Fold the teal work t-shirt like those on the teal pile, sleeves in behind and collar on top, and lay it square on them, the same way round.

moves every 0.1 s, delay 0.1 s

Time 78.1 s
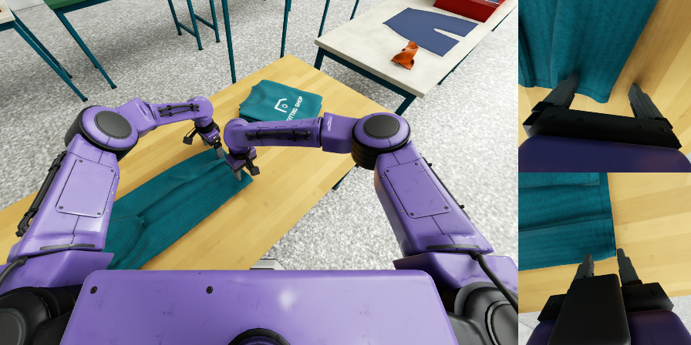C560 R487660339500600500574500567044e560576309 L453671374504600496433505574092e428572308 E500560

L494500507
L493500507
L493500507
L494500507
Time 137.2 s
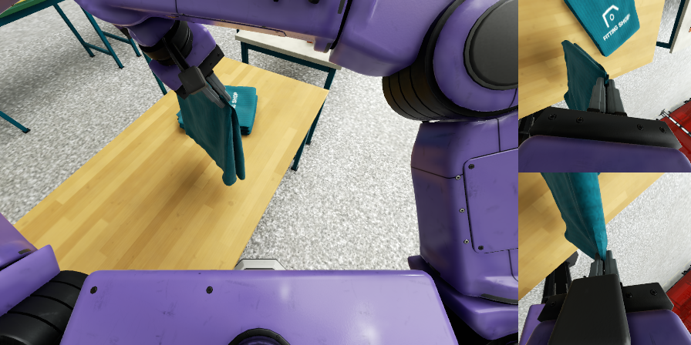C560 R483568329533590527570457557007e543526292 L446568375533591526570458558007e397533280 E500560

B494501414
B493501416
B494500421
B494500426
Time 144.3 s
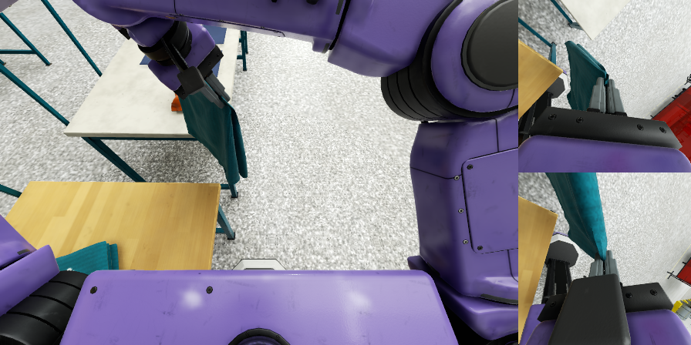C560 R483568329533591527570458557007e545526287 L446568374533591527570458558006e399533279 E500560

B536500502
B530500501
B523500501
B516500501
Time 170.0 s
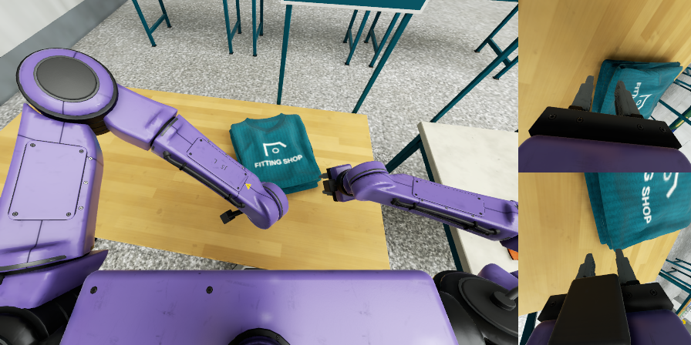C560 R556644320490590543479456587040e633582255 L499644307490590543479456587040e439546304 E500560

hold
hold
hold
L500501500
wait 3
R504500507 L494500504
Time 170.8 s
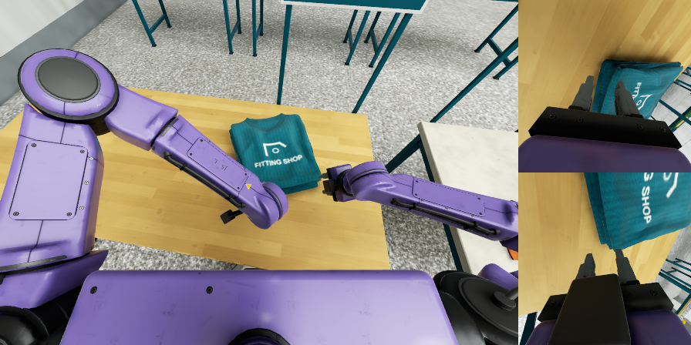C560 R556644320490590543479456587040e633582255 L499644307490590543479456587040e439546305 E500560

R509500515499500500497 L488500509500500500497
R513500523 L482500516
R514500528500500500497 L478500520
R514500532 L476500524e468504498
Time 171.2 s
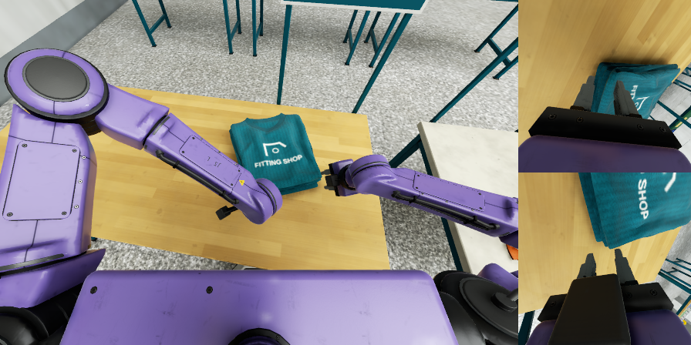C560 R558644325490590542479456588034e633581256 L495644310490590543479456587037e436546304 E500560

R514500536e496506509 L475500526500500500495e466505497
R514499540e494509513 L474500530e465505495
R514500543500500500494 L473500534500500500497e466504493
R513500547 L472500537e467506492
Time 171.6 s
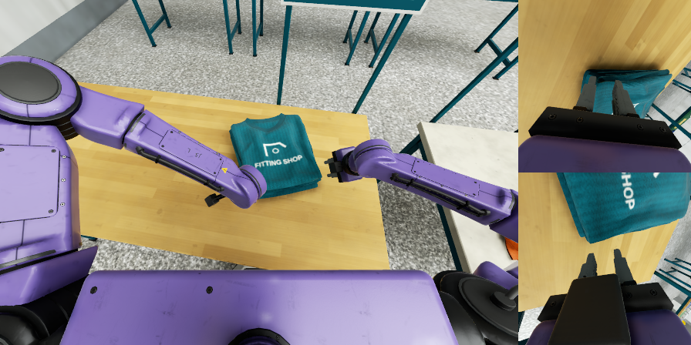C560 R563644337490590543479456587028e632583259 L487644319490590543479456587029e425547304 E500560

R512500550500500500497 L472499541500499500496e468507492
R509500554 L472500545e470508492
R506501558501500500495 L472502549501500500495e475510493
R502503563 L472504555e480513495
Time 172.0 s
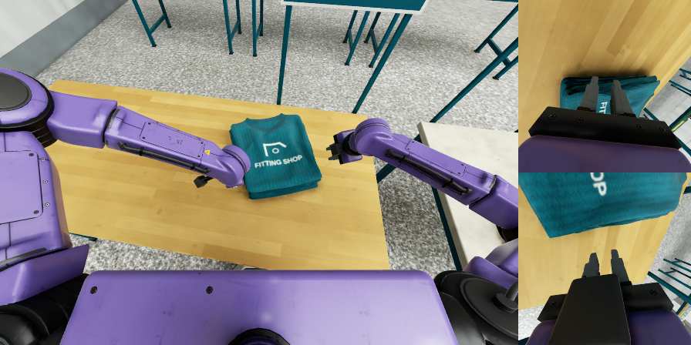C560 R567644354489590542479457588020e628587266 L478644332490590542478457587019e414549301 E500560

R498506567502500500496 L473506560501500501496e485515498
R495508569 L474509564501500501500e491518501
R492510568 L476511564
R491512562 L480512560502500500500
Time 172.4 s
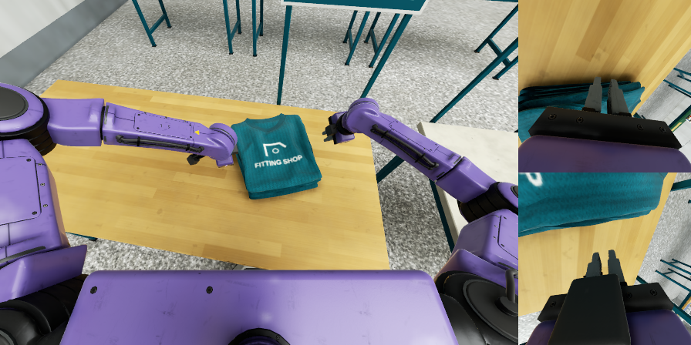C560 R567646375489590543479456587016e619591279 L469647352489590543479456587016e409554300 E500560

R490512556e457509536 L483512555
R491513548e458509530 L487513547
R492514541502500499497 L490514540
R492516534502500499497 L494516533
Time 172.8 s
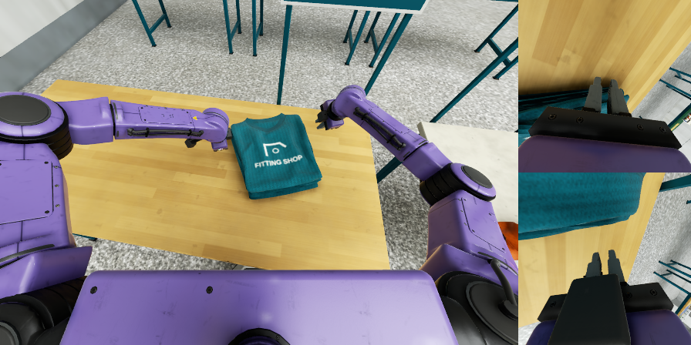C560 R564650393489590543479456587016e605594292 L463651369489589544479455587016e410560302 E500560

R492517530 L495517529
R493518525 L497518525e512520507
R493518521 L497518521
R493517516 L499517518
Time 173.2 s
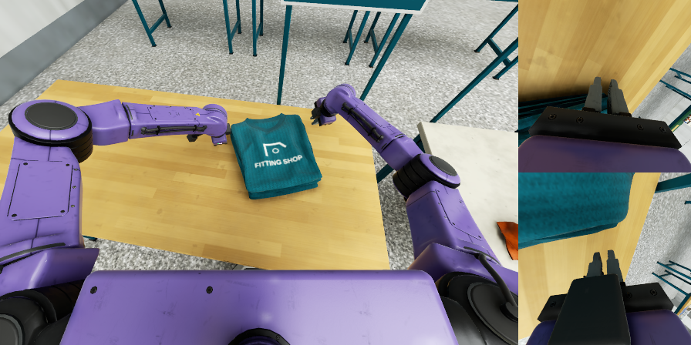C560 R561656403489589544479455587013e592596299 L461656379489589544479455587016e414565304 E500560

R494515513 L499515514
R496510508 L500510509
hold
hold
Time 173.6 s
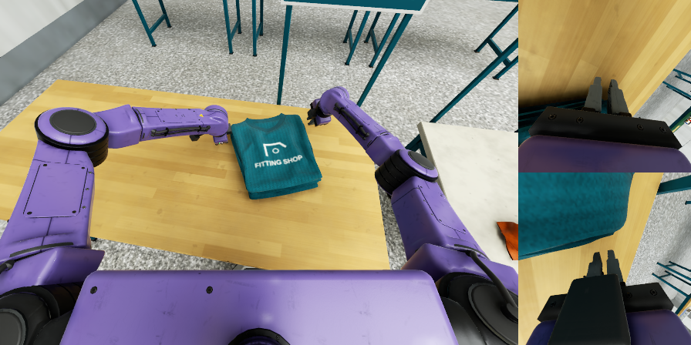C560 R559661407489589544479455587013e583596302 L461661383489589544479455587016e418570306 E500560

hold
hold
hold
R496500499 L503499501
R491500498 L507499502
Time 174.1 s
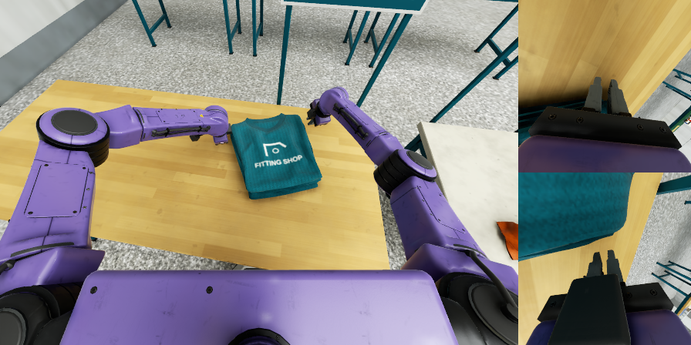C560 R559661407489589544479454586013e583596303 L461661384489589544479454586016e418571306 E500560

R486499497 L510499502
R484499496 L512499502
R483498496 L512498502
R484498495 L512498503
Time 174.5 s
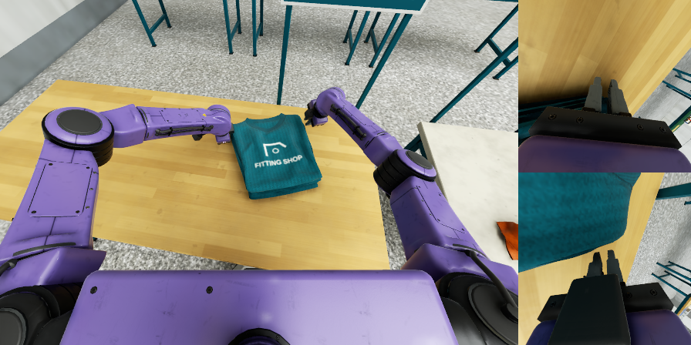C560 R556661407489589544479454586013e582596303 L464661384489589544479454586016e420571306 E500560

R485496496e499503500 L512497503
R487495497 L511496503
R489493497 L509492502
R492490498 L508489501500500500497
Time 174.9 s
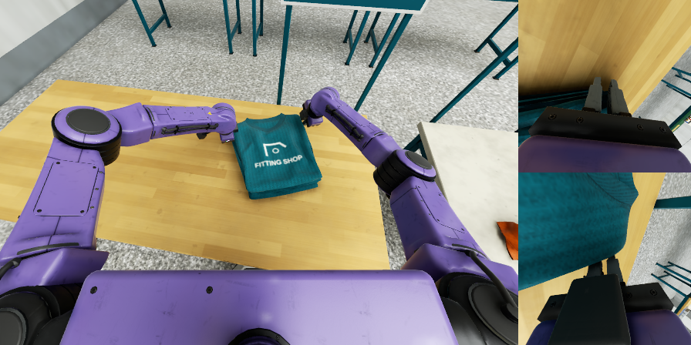C560 R551660405489589545479454586013e582597303 L468660385489589544479454586016e423571307 E500560

R493489498 L507488501500500500496
R493489498 L507490501
R492492498 L507492502
R492494498 L507495502e504501501
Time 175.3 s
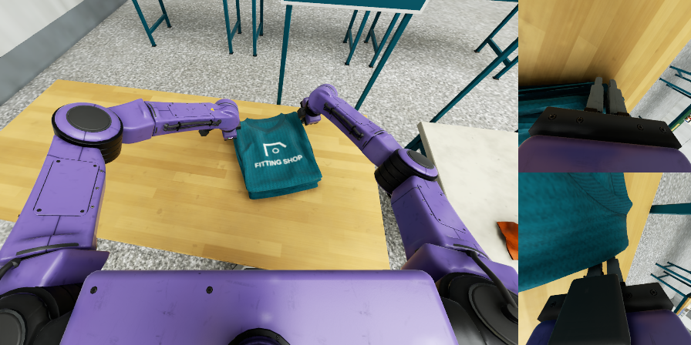C560 R548657405490589545479454586013e583596303 L470657386489589544479454586012e425569308 E500560

R492497498 L507496502e504502501
R493498498 L507498501500500500503e504503501
L505498501
hold
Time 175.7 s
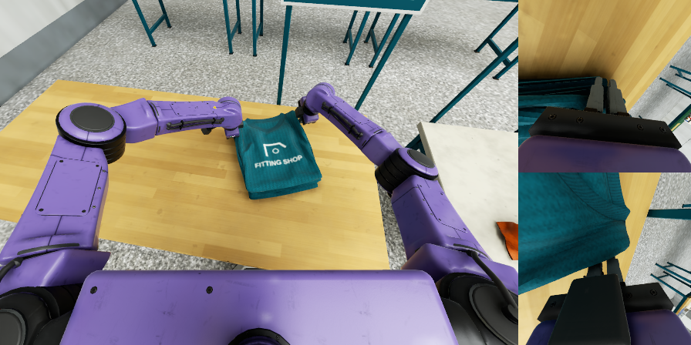C560 R545656404489589544479454586013e583595303 L473656386489589544479454587015e426570308 E500560

L501500500500500500497
L500500500
hold
hold
hold
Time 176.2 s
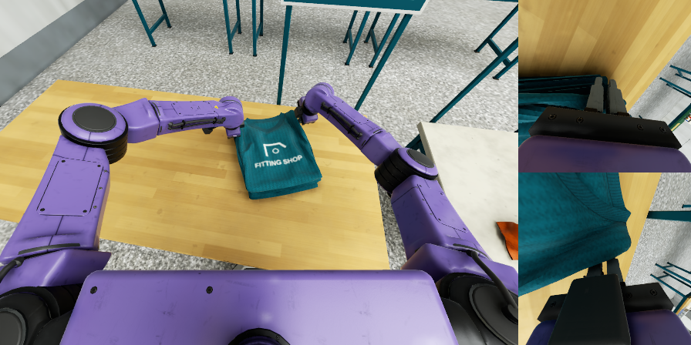C560 R545655404489589544479454586013e583595303 L473656387489589544479454587012e427570308 E500560

hold
R502500501 L498500500500500500503
R505500502 L495500500
R508500503 L492501500
R511501504 L490501499500500500497
R513501504 L489501498
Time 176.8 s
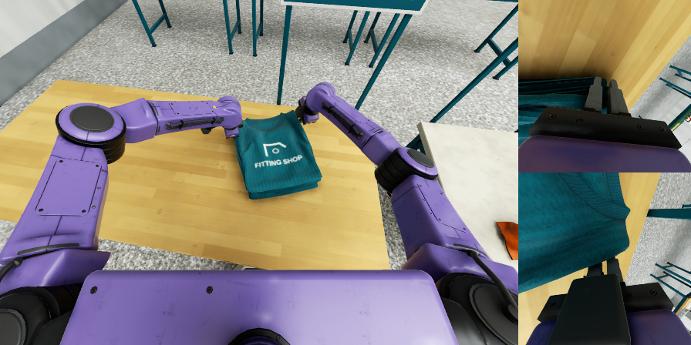C560 R546656405489589544479454586013e583595303 L472656387489589544479455587013e426570308 E500560

R514501504 L488500497
R515500503 L487500496
R517499502500500500503e505503498 L486500494500500500503
R518498501 L484499493
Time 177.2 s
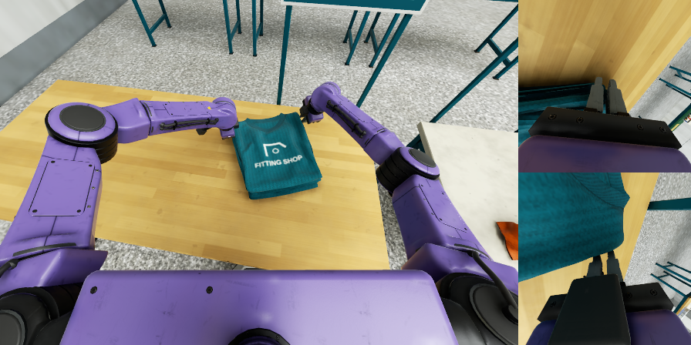C560 R551656406489589544479454586014e583595303 L468656386489589544479454587012e423569307 E500560

R520497500 L482497493500500500504
R521493499 L482493492
R522489498500500500506 L482489490500500500504
R520486497 L486486487e479489491
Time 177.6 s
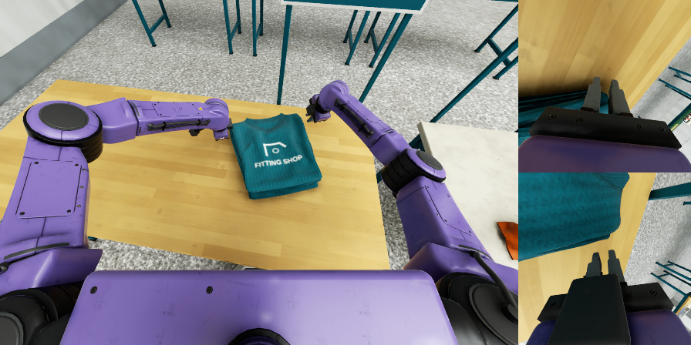C560 R557654406489589544479454586022e586595302 L462654383489589544479454586023e417567305 E500560

R519484495500500500506 L490483485500500500506e481488491
R516482492 L494482482e482489491
R514479488500500500507 L496479482500500500506
R512477484 L497478481
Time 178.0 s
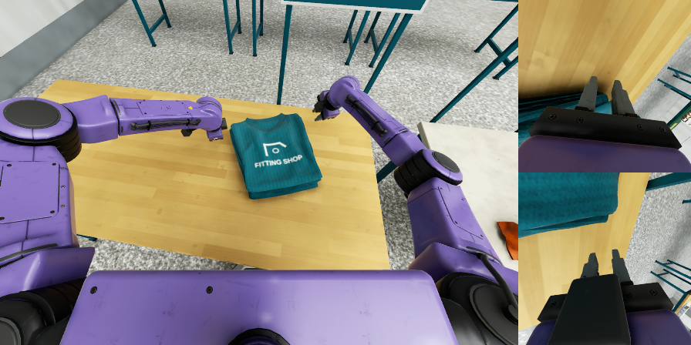C560 R564649404489589544479454586035e592593300 L459649378489589545479454586035e411563302 E500560

R510476482500500500505 L498476481500500500505
R507478482 L499477481
R505480484e518496490 L499480483
R503487489 L500487489
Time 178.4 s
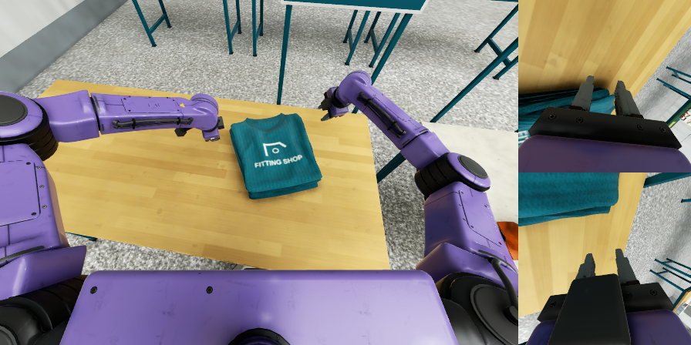C560 R567641399489589545479454586040e601591296 L458641372489589545479454586040e406557299 E500560

R502493494
hold
hold
hold
